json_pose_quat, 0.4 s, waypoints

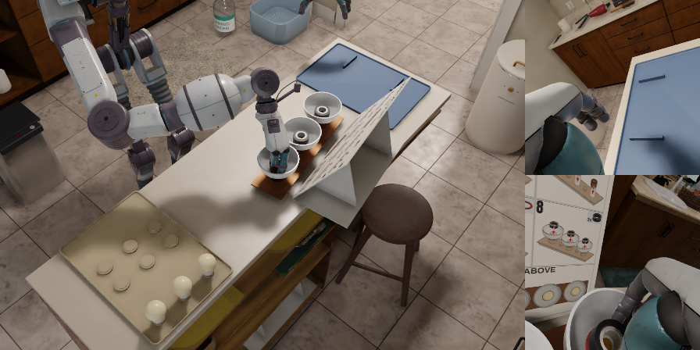R 782 90 95, -1 3 -100, 89 -46 -2, 28, tips 22 25 153, 22 93 154, 9 56 79. L 382 613 194, 0 0 -100, -70 -71 0, 119, tips 22 22 148, 30 -138 149, 6 -138 150. Camera 1558 -551 1267, -50 38 -78, 60 80 0
{"right": {"position": [0.782, 0.090, 0.095], "rotation": [0.013, -0.855, -0.519, -0.003], "gripper": 0.028, "thumb": [0.022, 0.025, 0.153], "index": [0.022, 0.093, 0.154], "middle": [0.009, 0.056, 0.079]}, "left": {"position": [0.382, 0.613, 0.194], "rotation": [0.000, -0.924, 0.381, -0.001], "gripper": 0.119, "thumb": [0.022, 0.022, 0.148], "index": [0.030, -0.138, 0.149], "middle": [0.006, -0.138, 0.150]}}

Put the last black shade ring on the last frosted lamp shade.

{"right": {"position": [0.782, 0.089, 0.094], "rotation": [0.002, -0.901, -0.434, 0.001], "gripper": 0.032, "thumb": [0.022, 0.023, 0.154], "index": [0.022, 0.096, 0.154], "middle": [0.009, 0.055, 0.079]}, "left": {"position": [0.382, 0.613, 0.195], "thumb": [0.021, 0.022, 0.147]}}
